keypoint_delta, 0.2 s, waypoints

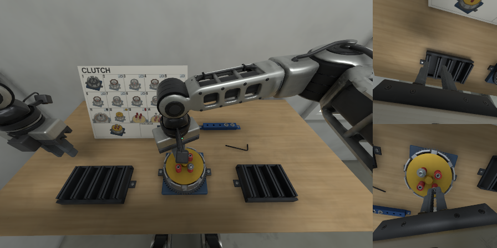R -25 350 200, 0 100 1, -91 0 -42, 8. L -360 328 191, 0 100 0, 100 0 0, 30. Base. Head 0 47. Camera 1310, 0 73 68, 100 0 0

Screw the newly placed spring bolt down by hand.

R500501500495500487506500514 L500500500 B500500500
